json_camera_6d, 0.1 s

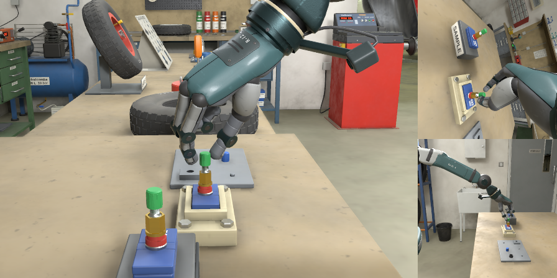R -4 13 530, -20 81 55, -85 13 -51, 7, tips 15 31 124, 16 63 125, 7 43 72. Camera 240, -1 -96 -26
{"arm": {"position": [-0.004, 0.013, 0.530], "rotation": [0.488, 0.568, -0.663, -0.849, 0.131, -0.512], "gripper": 0.007, "thumb": [0.015, 0.031, 0.124], "index": [0.016, 0.063, 0.125], "middle": [0.007, 0.043, 0.072]}}

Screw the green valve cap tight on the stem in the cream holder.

{"arm": {"position": [-0.003, 0.013, 0.529], "rotation": [0.570, 0.676, -0.467, -0.743, 0.180, -0.645], "gripper": 0.007, "thumb": [0.015, 0.032, 0.124], "index": [0.016, 0.063, 0.125], "middle": [0.007, 0.044, 0.074]}}
